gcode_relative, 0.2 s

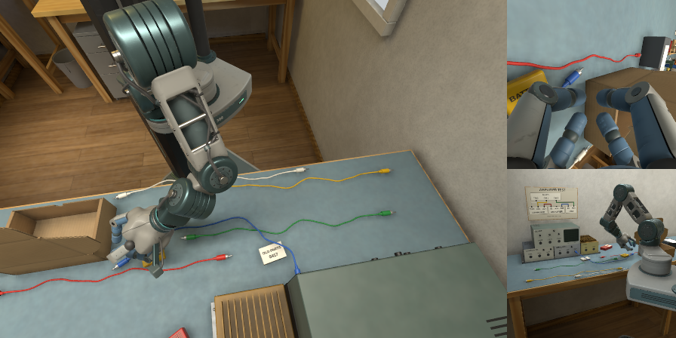R 268 -463 82, -48 -60 -64, -83 9 54, 26, tips 0 -23 158, 22 0 157, 0 22 157, -22 0 157. Base. Camera 606 -381 664, -33 41 -85, 79 61 -1

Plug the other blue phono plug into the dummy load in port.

G91 G1 X-2.4 Y-6.2 Z-3.2 A0.0 B0.0 C0.0 S25.6
M100 (index) 0.6 0.0 1.4
M100 (ring) -0.8 0.0 1.0
